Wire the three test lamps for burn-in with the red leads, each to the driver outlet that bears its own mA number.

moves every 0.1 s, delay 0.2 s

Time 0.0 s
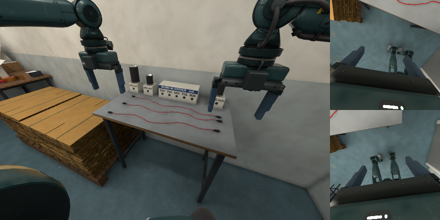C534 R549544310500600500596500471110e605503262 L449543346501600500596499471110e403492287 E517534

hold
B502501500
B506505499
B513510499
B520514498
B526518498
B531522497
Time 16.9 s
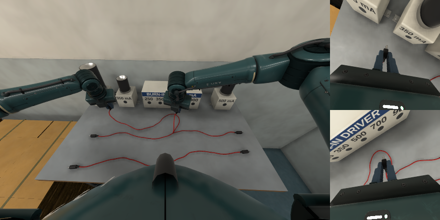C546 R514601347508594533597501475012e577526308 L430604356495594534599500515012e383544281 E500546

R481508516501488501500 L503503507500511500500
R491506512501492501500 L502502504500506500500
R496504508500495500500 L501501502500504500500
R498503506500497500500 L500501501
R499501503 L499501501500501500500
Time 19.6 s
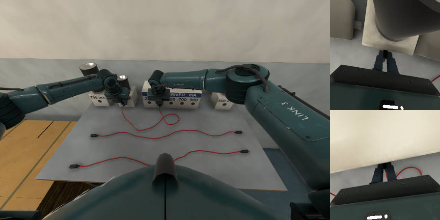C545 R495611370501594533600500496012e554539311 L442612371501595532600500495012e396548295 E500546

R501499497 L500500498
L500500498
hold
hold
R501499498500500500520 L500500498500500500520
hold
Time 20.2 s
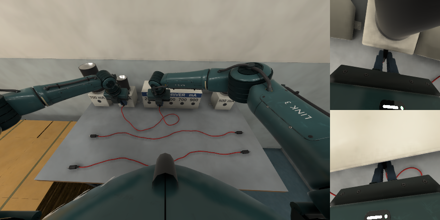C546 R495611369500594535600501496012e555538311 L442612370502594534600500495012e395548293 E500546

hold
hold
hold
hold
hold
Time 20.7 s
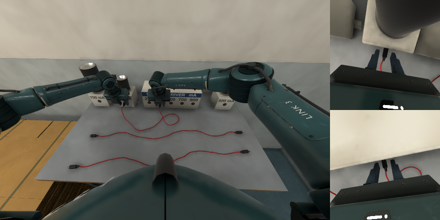C546 R495610369500594535600501496032e556538311 L442612370502594534600500495032e395548293 E500546

hold
R500494498500503500500 L500493498500497500500
R501487495500507500500 L499485495500493500500
R505480488500511500500e504482500 L498481490500489500500
R513478481500514500500 L497482486500485500500
R524482477500516500500 L495486482500482500500
R534488475499516500500 L492491480499482500500
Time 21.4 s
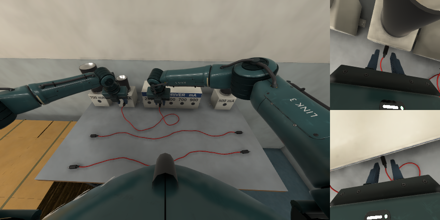C546 R497604365505594534599501484032e559532311 L442606367497594534600500507032e393545291 E500546

R540492476499517500500 L490494479499481500500
R543495478499517499500 L489495478500481500500
R545497480499517499500 L489497479500482500500e491494492
R545498481500517500500e534491490 L489498480499483500500e493495493
R545499482500517500500 L488498479499482500500
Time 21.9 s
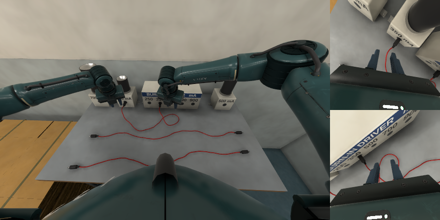C546 R517599352515594531589501454032e577525308 L437601355486594531591500542032e388543287 E500546

R545499483499517500500 L487499478500481500500
R546501483499517500500 L486500479500481500500
R546501484499517499500 L487500479500482500500
R546501485499517499500 L487502478499482500500
R545502485500517500500 L486502479499481500500
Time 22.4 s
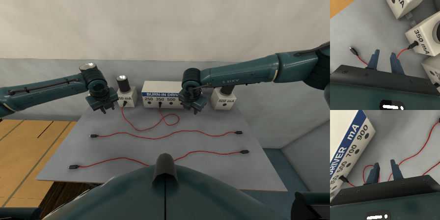C546 R542598342524594525570501428032e596523300 L429601344476594524571500570032e384543282 E500546

R547503485500517500500 L486502480500482500500
R546503485500517500500e529500477 L487503481500483500500
R545504486500517499500 L487504480499482500500
R545505487499517499500 L486506480499481501500
R546507488499517500500 L486507481500481501500
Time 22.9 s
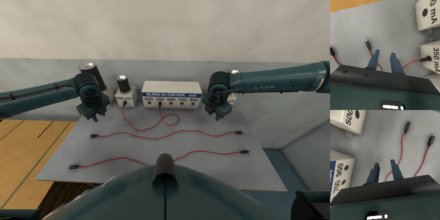C546 R569600333531594515540501408032e612524288 L421602332469594513540500592032e380544277 E500546

R545509488500516500500 L487509482500482500500
R543513489500516500500 L488512484500482500500e495499492
R539516492500516500500 L490514488500484500500e497499495
R527514496500512499500 L494511494500488500500e499502498
R514510498500507499500 L497508497499492500500e500503500
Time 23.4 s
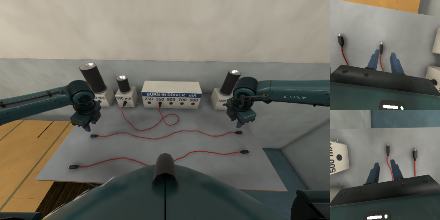C546 R593606327533594504510501400032e624528274 L414607323466594502507500600032e377544272 E500546

R507506500500504500500 L498506499500495500500e501503501
R504505500 L499504499500497500500
R502503500
hold
hold
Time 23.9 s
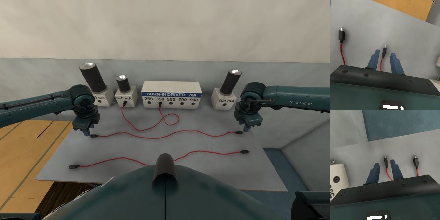C546 R597609326533594501502501400032e625530273 L413610322466594498497501600032e377546272 E500546

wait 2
R500506500 L500506501
R500513500 L500513501
R500520500 L499521500500501500500
R500524499e497513506 L499525500
R499519499 L500519500
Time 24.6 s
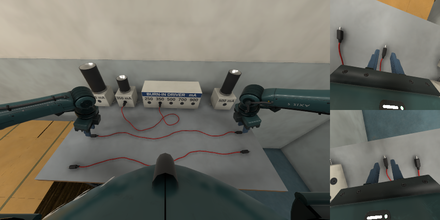C546 R597613326533594502502501400032e624532275 L413614322466594498498501600032e378547273 E500546

R500510500 L501510500
R500504500500500500500 L500505500
R500503500
L500501500
hold
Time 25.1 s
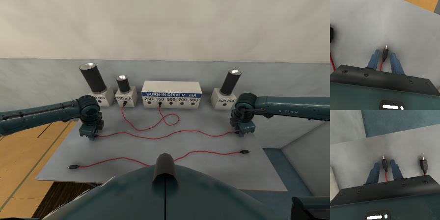C546 R597621326534594501502500400032e624535276 L413622322466594499498501600032e378550273 E500546

R500500500500500500468 L500500500500500500468
hold
hold
hold
hold
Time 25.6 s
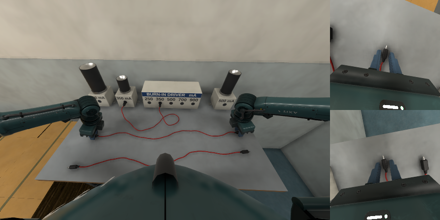C546 R597621326534594501502500400013e624535276 L413622322466594499498501600013e378550273 E500546

hold
hold
hold
R500494500500497500500 L500494500500504500500
R499488501500494500500 L500488500500507500500
R496481502500490500500 L499483502500511500500
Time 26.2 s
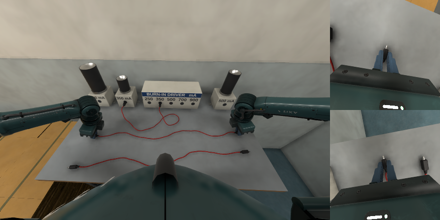C546 R597619326534594502505500400012e624535275 L413620322466594500502501600012e378549273 E500546

R492477502500486500500 L497481504500515500500
R485477504500484500500 L495480506500517500500
R479479505500483500500 L493481508500518500500
R475483506500483500500 L491484510500518500500
R473486506500483500500 L490486512500518500500
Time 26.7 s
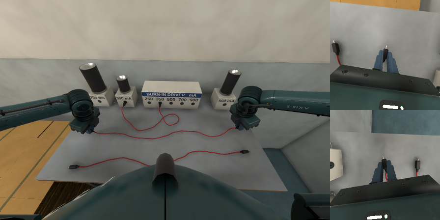C546 R590608328532594512533501406012e625531274 L411610325468594510532500595012e375545268 E500546

R472489506500483500500 L488488513500518500500
R471490507500483500500 L487489515500518500500
R471492508500484500500e489492514 L487491516500518500500
R471493509500484500500e487492515 L487493516500519500500
R471494508500484500500e487494514 L487494516500518500500
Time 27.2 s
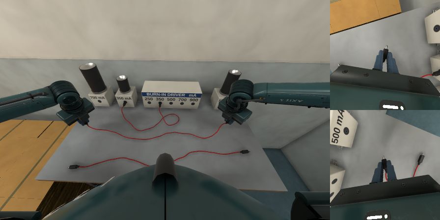C546 R574602332527594521561501421012e620528281 L404604333473594521562501578012e373543263 E500546

R472496508500484500500 L488495517500517500500
R472497509500484501500 L489496518501518500500
R471497510500484501500 L488497518501519500500
R470498511500483500500 L488499518500519500500e500495501
R470499512500483500500 L490500519500519500500e501496503
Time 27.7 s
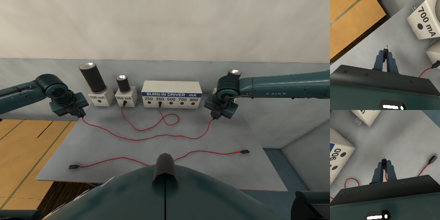C546 R560600337520594528580501441012e612525288 L398602342481594528583500555012e372541261 E500546

R471501514500483500500 L491501519500518500500
R473502515501483500500 L492503518500517500500
R474503516501483501500 L493503519500518500500
R475505518500483501500 L494504520500519500500
R480508521500483500500 L496506519501518500500
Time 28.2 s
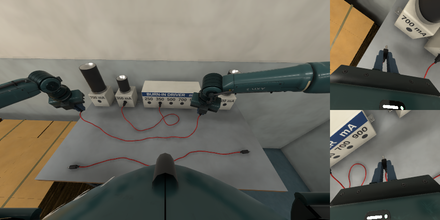C546 R543601346509594533596501473012e603526296 L393603353493594533598500520012e373541264 E500546

R484509522500484500500 L498507518501516500500
R491507516500489500500 L499505513500512501500
R496504510501494500500 L500503508500508501500
R499503506501496500500 L500502505500505500500
R499502504500497500500 L501501503500503500500
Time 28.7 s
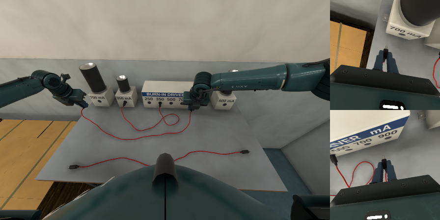C546 R537604354502594535600500493012e598529300 L392606360500594534600501498012e375543269 E500546

L500500502
R500500500
hold
hold
hold
R492505502 L508505501
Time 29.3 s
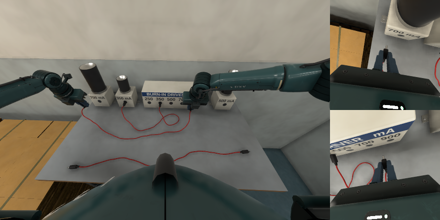C546 R537605355501594535600500496012e597529300 L392606361501594534600501495012e376543270 E500546

R484510505 L516511504
R480513510 L520515509
R481513514 L520514513500500499500
R487509515 L514509514
R494504514 L507503514
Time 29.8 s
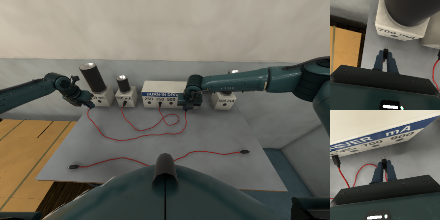C546 R529610359501594534600500496012e589533305 L400612365502594534600500495012e379546275 E500546

R498501512 L503500512
R500500510 L501500510
R501500511 L500500510
R501500511 L500500511e507497510
R501500512e494498502 L500501513
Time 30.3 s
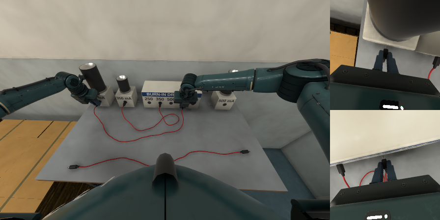C546 R528611366501594534600501496012e585535307 L402612372502594533600499495012e383547281 E500546

R501500513 L500501514
R501500512
hold
hold
R500500502 L499501503
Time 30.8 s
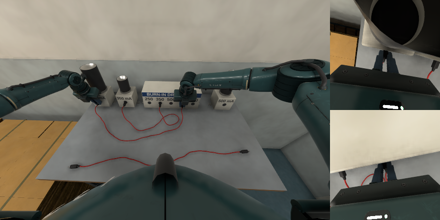C545 R528611369501594533600501496012e583535308 L402613374502595532600500495012e385546284 E500546

R500500498 L499501499
R500500497 L500501498
L500501498
hold
hold
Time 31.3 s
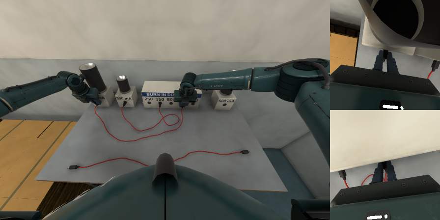C546 R528611367501594535600501496012e584534306 L402613372502594534600500495012e384546281 E500546

R501499498500500500520 L500500498500501500520
hold
L500500499
R500500499
hold
hold
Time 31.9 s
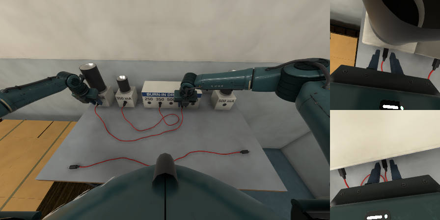C546 R528611367501594535600501496032e585534306 L402613372502594534600500494032e383546281 E500546

hold
hold
R500495499500502500500 L499494498500497500500
R500490497500505500500 L499487495500493500500
R502483491500509500500 L499481488500489500500
R505480485500512500500 L499479482499485500500
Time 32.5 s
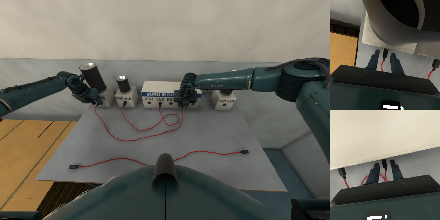C546 R528610366502594535600501494032e585533306 L402611371501594534600500498032e383545280 E500546

R510482478500514500500 L499483476499483500500
R515486474499515500500 L500489472500483500500
R519491472499515500500 L501494471500483500500
R522494471500515500500 L502496470500482500500
R524496472500515499500 L503497469499482500500
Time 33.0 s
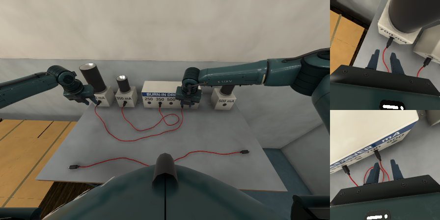C546 R533601356510594533595501470032e592527303 L402603359491594533596500526032e377542272 E500546

R525497473499515499500 L503498467499482500500
R526497474499515500500 L502499468500482500500
R527498474500515500500 L503500469500482500500
R527500474500515500500e520496485 L504500468499482499500
R527500474499515500500 L503501467499482499500
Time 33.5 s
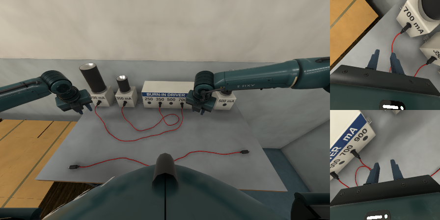C546 R547599340519594529583501444032e603524296 L403601342480594528582500557032e372541263 E500546

R527500475499515500500 L503502468500482500500
R527501475500515500500 L504502469500483500500
R528501475500515500500 L504502470499483500500
R528502475499515500500 L504503470499483500500
R528503476499515499500 L504504468500482500500
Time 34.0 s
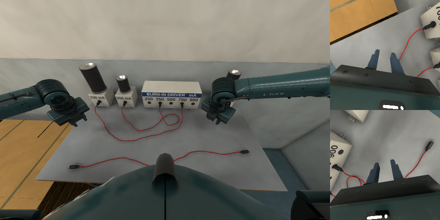C546 R563599325526594522561502421032e615524286 L405601323472594519556500583032e370541257 E500546

R528504476500515499500 L504504467500481500500
R528504476500515500500 L504505468499482500500
R529506477499515500500 L504506469499483500500
R528508477499515500500 L504507469499483500500
R528509478500515500500e515506472 L503508470500483500500
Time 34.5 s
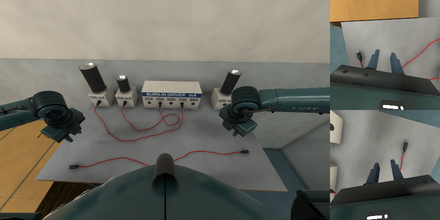C546 R577601313531594514539501408032e626528272 L407604307467594509528500596032e369541252 E500546

R526513480500514500500e513507474 L503510470500482500500
R522515484500513500500e509512479 L503512471500483500500
R514513490500509499500e505513488 L502510480499488500500
R507508496500506499500 L501506490499493500500
R504505499 L500504495500496500500
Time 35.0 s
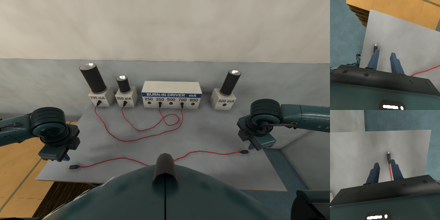C546 R591607302533594505513501401032e632534259 L408609291466594499496500600032e368542247 E500546

R503504499500502500500 L500504496500497499500
R501503499
hold
hold
hold
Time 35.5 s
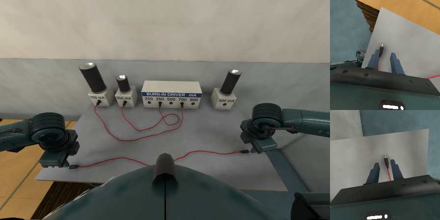C546 R592610301534594504509501400032e632534259 L409610289467594496490501599032e368542247 E500546

hold
R500506500 L501506497500501500500
R500513499 L501513494
R500520499 L500520493500502500500e500500502
R500524499 L500523494
R500519499 L500518497
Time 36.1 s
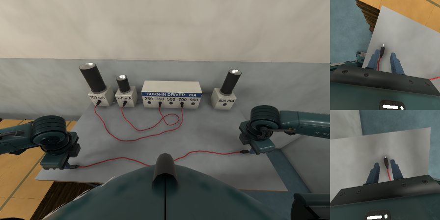C546 R592613301534594504509501400032e631536261 L409614287467594496491501600032e368542247 E500546

R500510500e500506502 L500511499
R500504500e500506499 L500505500e501503501
R500502500e501505498 L500503500e500500501
Re500503499
hold
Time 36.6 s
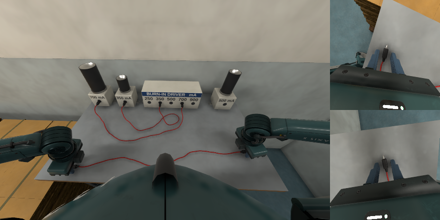C546 R592621301534594504509501400032e631539262 L409622286467594497492501600032e368543248 E500546

hold
R500500500500500500468 L500500500500500500468
hold
hold
hold
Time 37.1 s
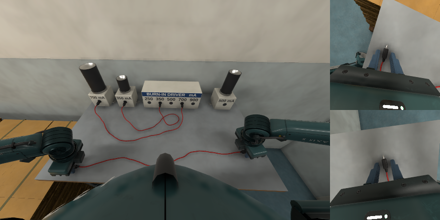C546 R592621301534594504509501400018e631539262 L409622286467594497492501600015e368543248 E500546

hold
hold
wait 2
R500495500500498500500 L500493501500504500500
R500490501500495500500 L502486505500508500500
R501484503500491500500 L509479513500512500500
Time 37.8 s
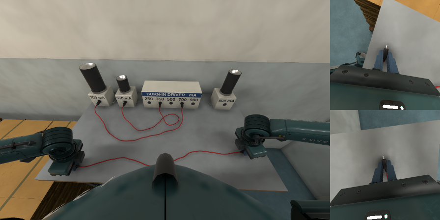C546 R592620301534594504510501400012e631539261 L409621286467594498495501600012e368543247 E500546

R501480505500487500500 L518475521500516500500
R502479509500485500500 L527476525500518500500
R503479513500484500500 L533481527500518500500
R503481515500484500500 L537486528500518500500
R504484517500484499500 L539488527500519500500
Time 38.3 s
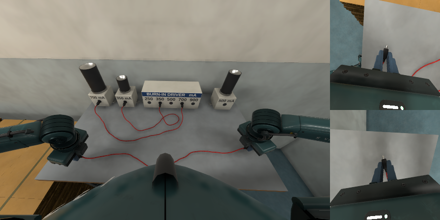C546 R593610305532594512534501406012e633536255 L420609297468594507524501597012e371544260 E500546

R505487520500484499500 L540490525500519500500e522499543
R505488522500484500500 L541491526501519500500
R505490523500483500500 L541493526501519500500
R505491523500483500500 L541494525500519499500
R505493523500484500500 L541495525500518499500
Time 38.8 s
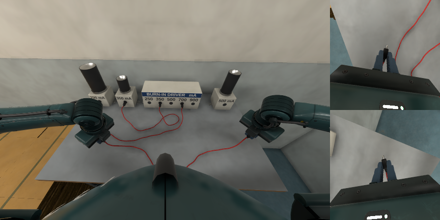C546 R595603315528594521558501419012e634535254 L440604310471594518554501584012e385545283 E500546

R504495523501485500500 L542496525500518500500
R504497523501484500500 L542497526501519500500e530498526
R505498524500483500500 L542497526501519499500e531496523
R504499525500483500500 L541498525500519499500e530497520
R504501525500484500500 L541499526500519499500e531498518
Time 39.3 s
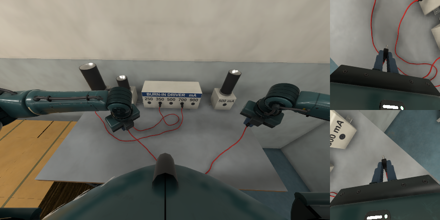C546 R598600327520594528580501441012e633534255 L463602323479594527580500560012e402544298 E500546

R504502524500484500500 L541500527501519499500
R503503522500484500500 L540501527501519500500
R502505522501484500500 L539503528500518500500
R501506524501484500500e495496512 L538504530500518499500
R501506523500485500500 L534507532500519499500
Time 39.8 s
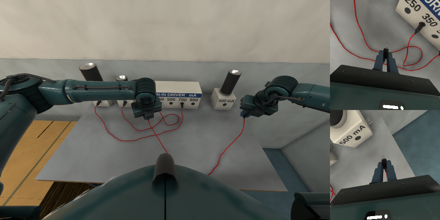C546 R600601341511594533595501468012e632534260 L486602338490594532596500528012e419544307 E500546

R501506520500486499500 L529509533501518500500
R500506514500489499500 L520508526501513500500e518500504
R500504508501493500500 L510506516500508499500
R500501505501496500500 L503504510500505499500
R500501503500498500500 L502504506500503500500
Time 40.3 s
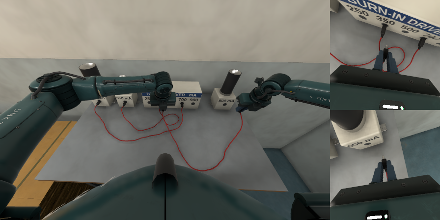C546 R600604351503594535600500493012e629533266 L501605353500594533600500499012e430545310 E500546

L501502504
hold
hold
hold
hold
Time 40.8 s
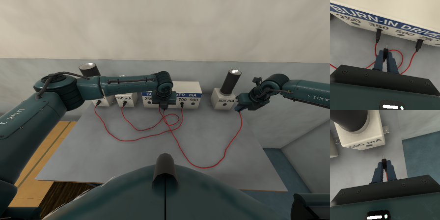C546 R600604352502593536600500495012e629533267 L502606356502594533600500495012e431545310 E500546

R492505502 L508505501
R484511505 L516510504
R480514510 L520513509
R482513514 L519513512
R487508515 L514509513
R494503514500500501500 L507503514
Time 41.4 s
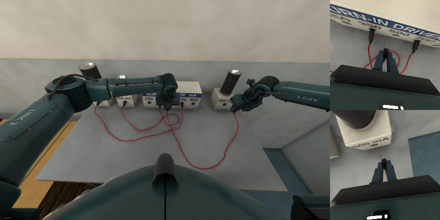C546 R594609355502594535600500495012e625534274 L509611358502594533600500495012e440549311 E500546

R498501512 L503500512
R500500511 L501500510
R501500511 L500500511
R500500511 L500500512
R501499512 L500500512
